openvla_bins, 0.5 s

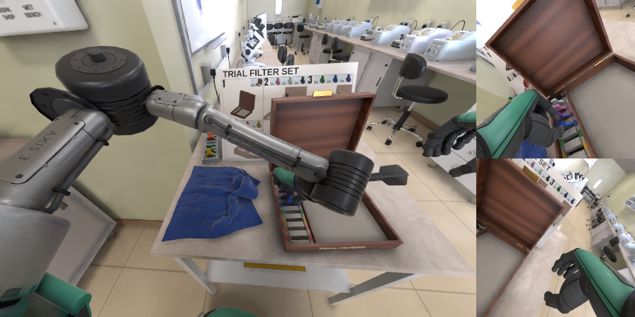R 418 4 321, 6 73 68, 4 -68 73, 40, tips 15 19 124, 21 74 125, 4 74 125, -12 75 122, -28 77 109. L 143 93 409, 5 71 70, 9 70 -71, 2, tips 15 -34 124, 16 -59 126, 6 -44 73, -10 -41 65, -22 -40 58. Base. Head 17 31. Camera 425, -6 -74 -67

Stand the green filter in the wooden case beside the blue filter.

128 128 128 128 128 128 107 128 128 128 128 128 128 128 128 128 128 128 128 128 128 128 81 86 149 126 128 128 8 128 128 128 128 128 128 128 128 128 128 129 128 129 129 129 128 128 128 128 128
